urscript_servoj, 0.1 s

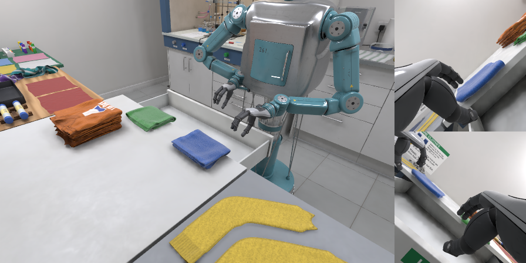R joints 30 47 -106 127 -65 -90 103, 311 -142 848, 64 7 -77, 76 8 64, 62, tips 15 8 124, 21 85 125, 4 85 125. L joints 3 25 -42 112 -54 -37 73, 466 99 864, 67 -13 -73, -71 14 -69, 62, tips 15 -8 124, 21 -85 125, 4 -85 125. Torso joints 332. Base. Camera 1133 554 1364, -58 -61 -54, -73 69 0
servoj([0.5232, 0.8149, -1.8555, 2.2162, -1.1303, -1.5657, 1.8049]) # right
rq_move(91) # right
set_thumb([0.015, 0.008, 0.124]) # right
set_index([0.021, 0.085, 0.125]) # right
set_middle([0.004, 0.085, 0.125]) # right
servoj([0.0561, 0.4387, -0.7385, 1.9597, -0.9483, -0.6520, 1.2716]) # left
rq_move(90) # left
set_thumb([0.015, -0.008, 0.124]) # left
set_index([0.021, -0.085, 0.125]) # left
set_middle([0.004, -0.085, 0.125]) # left
set_torso([0.332])
set_base([0.000, 0.000, 0.0000])

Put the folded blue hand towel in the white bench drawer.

servoj([0.5768, 0.7523, -1.8321, 2.1548, -1.0985, -1.5365, 1.8064]) # right
rq_move(90) # right
servoj([0.0440, 0.4309, -0.7100, 1.9227, -1.0311, -0.5997, 1.3458]) # left
rq_move(91) # left
set_middle([0.004, -0.085, 0.126]) # left
